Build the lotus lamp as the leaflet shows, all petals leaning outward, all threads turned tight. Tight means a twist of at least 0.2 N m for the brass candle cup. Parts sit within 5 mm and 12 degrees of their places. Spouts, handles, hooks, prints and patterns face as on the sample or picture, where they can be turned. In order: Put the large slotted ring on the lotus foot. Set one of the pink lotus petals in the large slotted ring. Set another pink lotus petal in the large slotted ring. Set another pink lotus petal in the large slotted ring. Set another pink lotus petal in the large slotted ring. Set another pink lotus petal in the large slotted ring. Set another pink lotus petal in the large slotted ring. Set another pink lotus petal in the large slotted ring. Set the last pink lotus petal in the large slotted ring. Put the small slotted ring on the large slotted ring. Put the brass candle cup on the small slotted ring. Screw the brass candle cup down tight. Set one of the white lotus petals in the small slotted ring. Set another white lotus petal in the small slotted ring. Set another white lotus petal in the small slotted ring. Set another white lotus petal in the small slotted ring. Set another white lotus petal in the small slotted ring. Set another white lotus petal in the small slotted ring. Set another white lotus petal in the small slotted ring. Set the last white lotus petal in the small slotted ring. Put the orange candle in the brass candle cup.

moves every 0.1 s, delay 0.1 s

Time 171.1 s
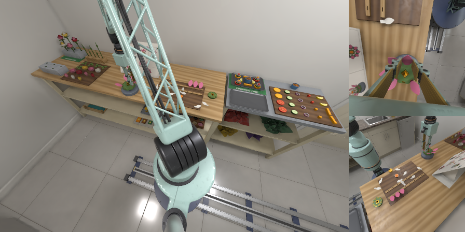C554 R417657455500600502465502406038e454481387

R500505500
R500504500
R500505500
R500505500
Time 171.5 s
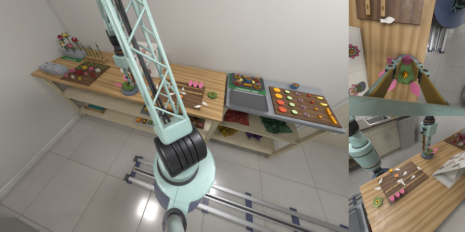C554 R417658455500600503466503406038e453482388

R500505500
R500505500
R500504500
hold
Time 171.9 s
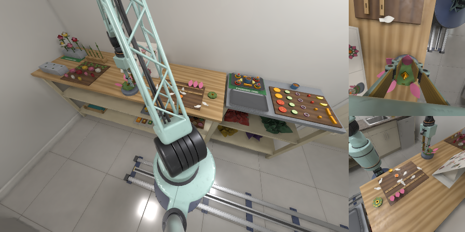C554 R417660455500600503465503406038e453483388

hold
hold
R500501500500500500510
R500501500500500500507
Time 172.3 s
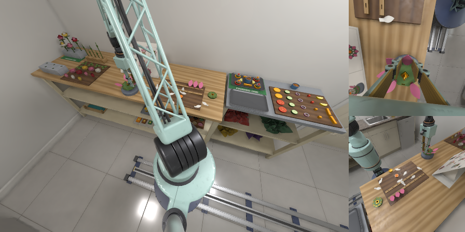C554 R417660455500600503465503406038e453483388

hold
hold
hold
hold
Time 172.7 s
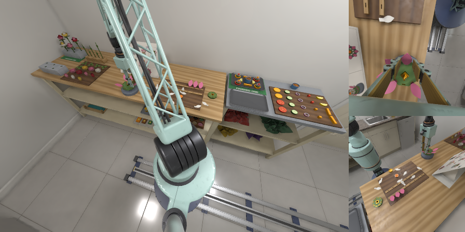C554 R417660455500600503465503406045e453483389

hold
R500494500
R500486499
R504478500
R510473502
R525477506499497500500
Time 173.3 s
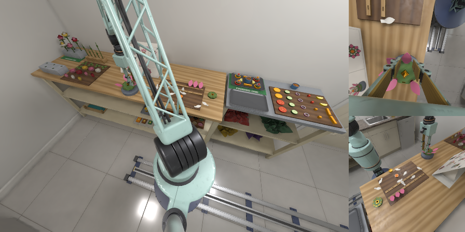C554 R419654455500600503466503406045e456478385

R543485510499493500500
R556495515499487500500
R560499516499481501500
R560503516498477501500
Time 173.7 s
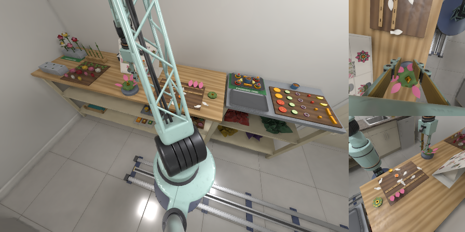C554 R440648461498600502483502401045e470474386

R562505516498474501500
R561506515499473500500
R561507515499473500500
R560508516499473500500
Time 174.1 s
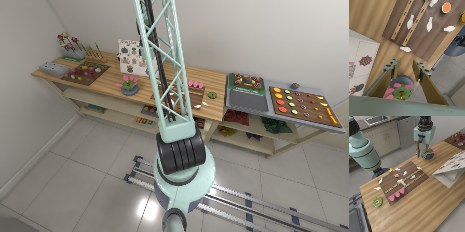C554 R463650466495600499517500401045e486476393

R560509517499474500500
R560508516499474500500
R561508515499473500500
R561509515499473500500
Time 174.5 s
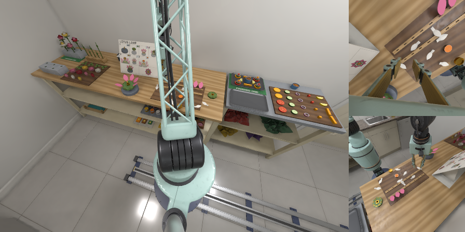C554 R488653472493600495553499415045e501481400

R560509515500473500500
R560510515500473500500
R561511514499473500500
R561512513499475499500
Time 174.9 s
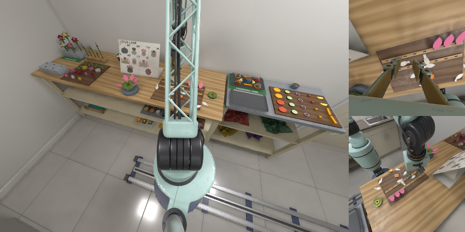C554 R514657478493599491582500442045e517488407

R560513512500478499500
R555514507500485499500
R548515501501491499500
R531515494501496498500
